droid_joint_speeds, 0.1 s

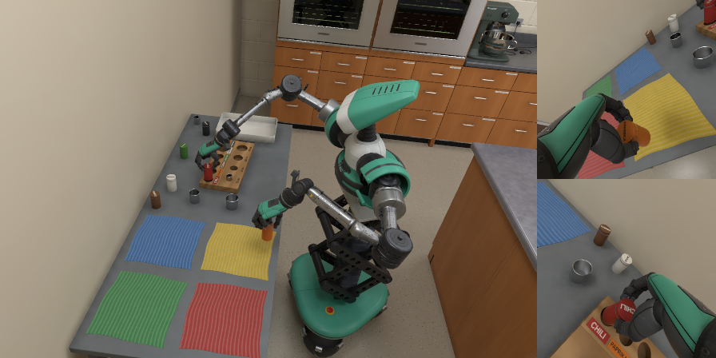R joints -53 145 44 83 86 -42 58, 661 -222 101, 0 0 -100, 100 -9 0, 33, tips 15 21 124, 24 69 125, 6 70 125, -10 43 56, -22 42 51. L joints 95 77 -73 127 74 -73 41, 471 241 183, 0 0 -100, -98 17 1, 33, tips 15 -20 124, 23 -67 125, 6 -68 125, -10 -43 56, -22 -42 51. Torso joints 229. Base. Camera 700 1223 1190, -17 -76 -62, -98 16 7

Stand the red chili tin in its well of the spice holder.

[-0.03, 0.02, -0.01, -0.01, -0.03, 0.03, 0.04, 0.81, 0.000, 0.000, 0.000, 0.000, 0.000, 0.000, 0.000, 0.000, 0.000, 0.000, 0.000, 0.000, 0.000, 0.000, 0.000, 0.00, 0.00, 0.00, 0.00, 0.00, 0.00, 0.00, 0.82, 0.000, 0.000, 0.000, 0.000, 0.000, 0.000, 0.000, 0.000, 0.000, 0.000, 0.000, 0.000, 0.000, 0.000, 0.000, 0.000, 0.000, 0.000, 0.00]
